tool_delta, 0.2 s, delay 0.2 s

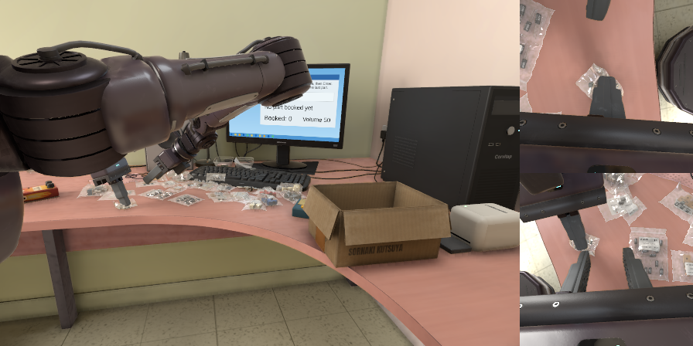R -307 237 809, -74 64 19, 25 0 97, 40. L -383 305 778, 31 95 -2, -7 0 -100, 0. Camera 321, 0 26 96, 100 -1 0

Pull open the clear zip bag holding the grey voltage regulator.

R500500500500500500500 L499501502500500500501
